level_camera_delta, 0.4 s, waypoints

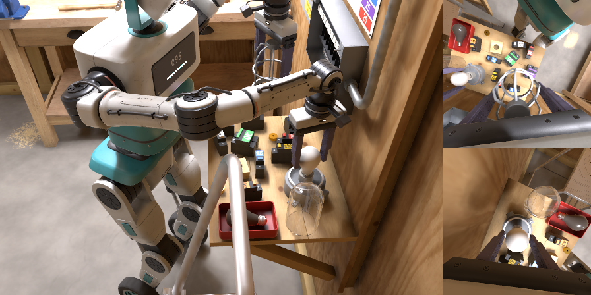R 219 777 773, 0 100 0, -95 0 -30, 69. L 130 650 1001, 0 100 0, -50 0 86, 106. Base. Camera 902, -1 69 73, 100 2 0

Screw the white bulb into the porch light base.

R499499501500499500479 L500500500500500500488 B500500500
